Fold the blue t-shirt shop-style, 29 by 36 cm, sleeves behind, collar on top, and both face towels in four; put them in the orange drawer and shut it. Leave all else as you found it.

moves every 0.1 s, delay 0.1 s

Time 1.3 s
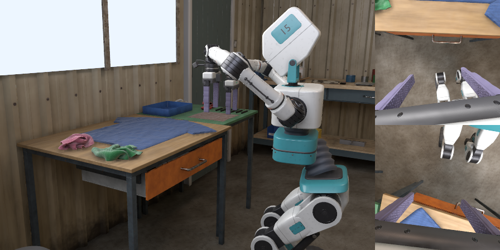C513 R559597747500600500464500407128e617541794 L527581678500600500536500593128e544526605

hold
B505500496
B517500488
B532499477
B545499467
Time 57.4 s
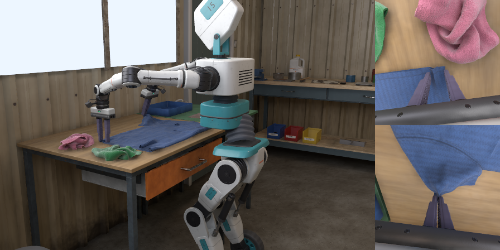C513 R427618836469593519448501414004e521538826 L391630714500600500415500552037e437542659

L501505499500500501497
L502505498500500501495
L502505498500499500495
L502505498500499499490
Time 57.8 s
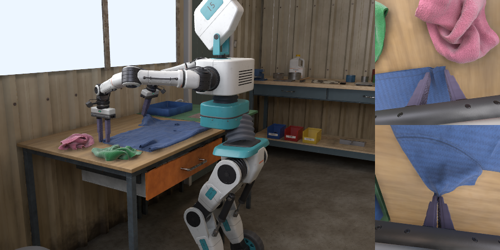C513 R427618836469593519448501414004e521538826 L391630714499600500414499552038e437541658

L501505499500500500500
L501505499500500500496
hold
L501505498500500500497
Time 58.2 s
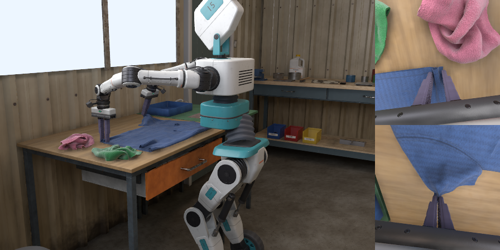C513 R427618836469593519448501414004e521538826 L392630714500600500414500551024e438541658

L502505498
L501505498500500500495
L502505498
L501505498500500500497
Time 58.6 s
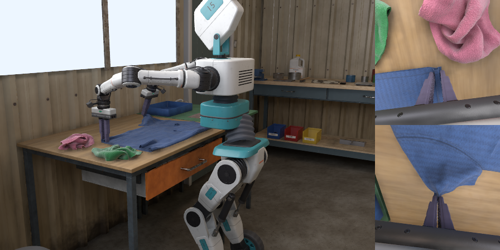C513 R427618836469593519448501414004e521538826 L392630713500600500414500551017e438541657

L502506498
L501506498500500500496
L502506498
L501506498500500500495
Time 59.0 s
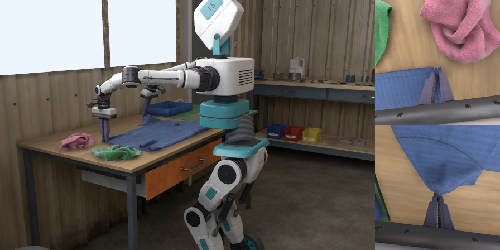C513 R427618836469593519448501414004e521538826 L393630713500600501414499551011e438541657

L502506498499500500495
hold
L501506498
hold
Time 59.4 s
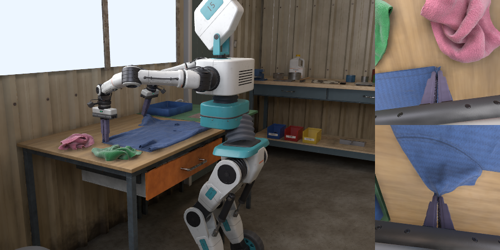C513 R427618836469593519448501414004e521538826 L393630713499600500414499551004e438541656

hold
L501505498
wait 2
R508487495 L503498496
R515473491500500501500 L506491495500501499500
R519467489 L506484496500501499500
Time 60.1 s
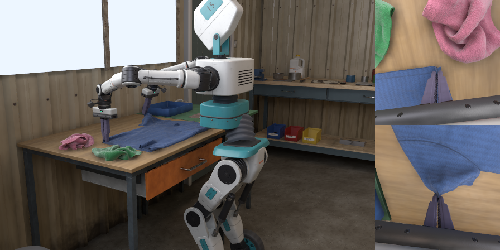C513 R430612834468593520448500414004e525534829 L394628712500600500415500552004e438540654

R520469489 L506483496
R520472488 L507485496
R522474487 L509487495
R523475487 L509486494
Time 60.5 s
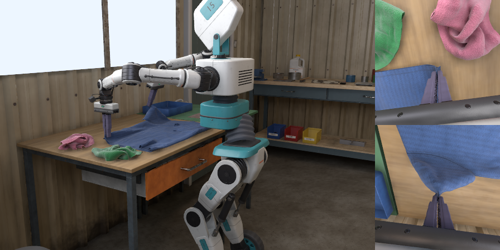C513 R440599829468593520448500414004e533524834 L397621710500600500415500552004e440537650

R522476487 L509487494
R522476487 L509488494
R523476486 L510488494
R524481485e517485503 L509490494
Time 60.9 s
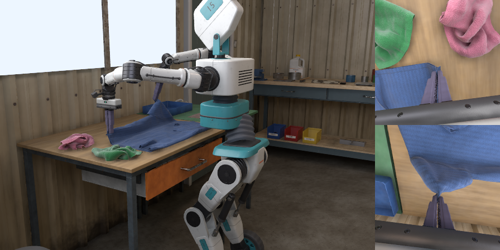C513 R450588823468593520448500414004e541518836 L401616707500600500415500552004e441535645

R525487485e517487503 L509492495
R526490485e517490503 L508494495
R526490485 L508494495
R526490485 L508494495
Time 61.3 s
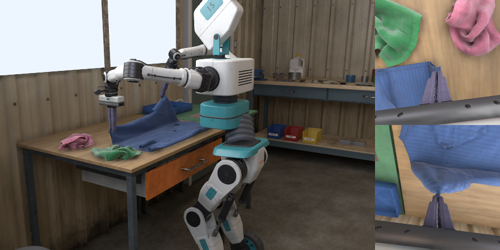C513 R461583816468593520448500414004e549513837 L405613705500600500415500552004e443534641

R524491486 L507493495
R514495492 L504496497
R504499497
L500501500
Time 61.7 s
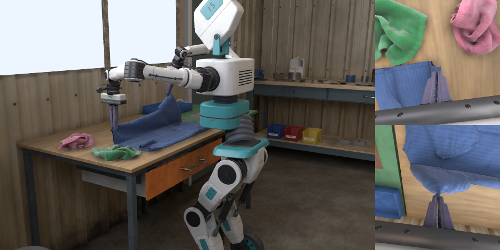C513 R468580812468593520448500414004e553511838 L407611704500600500415500552004e444533639

R500500500
hold
R506503497 L501501500
R519511489 L502504500
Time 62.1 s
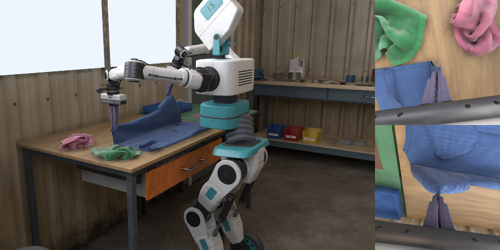C513 R469581812468593519448500414004e554511838 L407611704500600500415500552004e444533639

R529516483 L502506499
R532518481e512500504 L502506499
R531520481e509500503 L502507499
R529523482e504503503 L503510499
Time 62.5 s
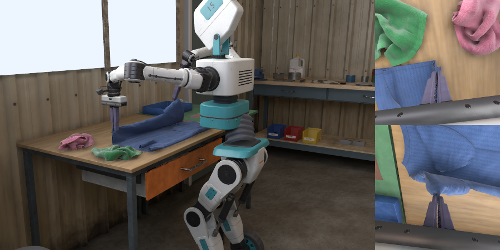C513 R482589804468593520448500414004e558512840 L408614704500600500415500552004e444534639

R528525483e501505503 L502512499
R527526483e498505502 L502512499
R526527483499500498500e494507502 L502512499
R523530485497500496500e491510502 L501511499
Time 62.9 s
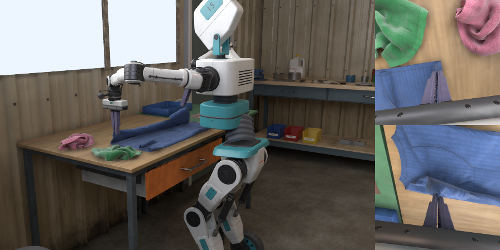C513 R494600796469593519448500414004e557514841 L409619703500600500415500552004e444536638

R520532487496500494500 L501511499
R519532488496500493500 L502512499
R516530489496500494500 L501511499
R511525493 L501508499
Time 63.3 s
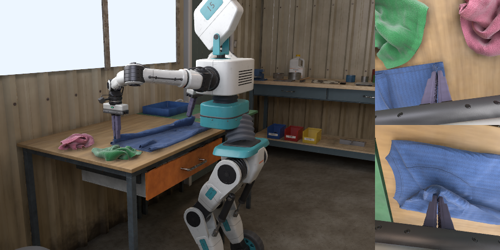C513 R502614791477596514448500415004e552521842 L410624703500600500415500552004e444538638

R507521496 L501507499
R506520497 L501507499
R505517497 L500505500
L500502500
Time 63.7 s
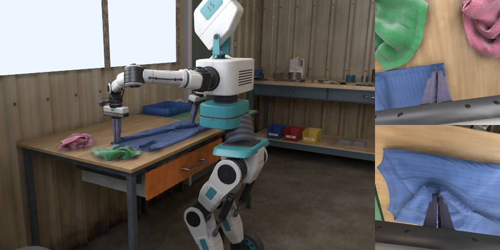C513 R505623789477597513448500415004e548526842 L410627702500600500415500552004e444539638

L500501500
hold
hold
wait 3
R492485505e506486498 L499495501
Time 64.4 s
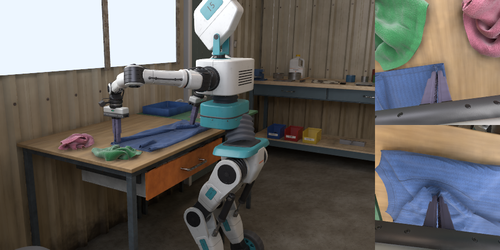C513 R505623789478597513448500415004e548527842 L410627702500600500415500552004e444539638

R485469509500500499500 L497490502500499500500
R483462510 L496488502
R482463511 L496488502e500493502
R475467515 L496489503
